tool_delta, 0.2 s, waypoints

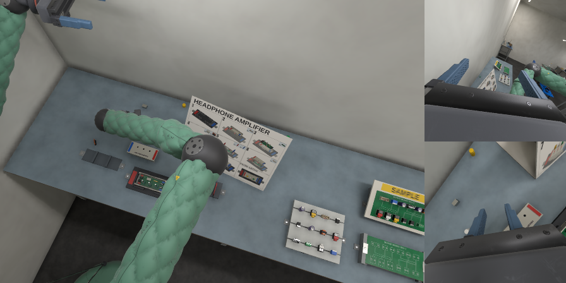R -241 1124 539, 45 85 29, 55 0 -84, 41. L -281 571 612, 99 7 -11, -10 -14 -99, 110. Camera 1230, 5 92 39, 100 -5 0

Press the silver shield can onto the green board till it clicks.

R521447512514493477502 L502499500
